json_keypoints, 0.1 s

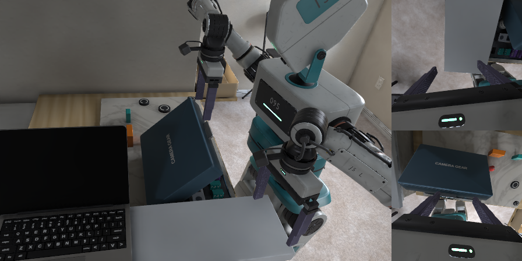R 345 -100 1185, 3 -1 -100, -22 -98 1, 104. L 350 320 1147, 0 0 -100, 0 -100 0, 128. Base. Camera 770 664 1749, -38 -70 -61, -91 40 10
{"right": {"points": [342.0, -98.2, 1304.7, 358.7, -39.1, 1184.3, 331.4, -160.2, 1185.1]}, "left": {"points": [349.6, 319.9, 1267.0, 349.6, 246.0, 1146.9, 349.6, 394.0, 1147.0]}, "base": [0.0, 0.0, 0.000]}

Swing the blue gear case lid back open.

{"right": {"points": [326.9, -65.3, 1300.3, 347.0, -6.1, 1180.6, 319.7, -127.2, 1180.5]}, "left": {"points": [349.7, 319.9, 1267.0, 349.7, 245.9, 1147.0, 349.7, 393.9, 1147.0]}, "base": [0.0, 0.1, 0.000]}
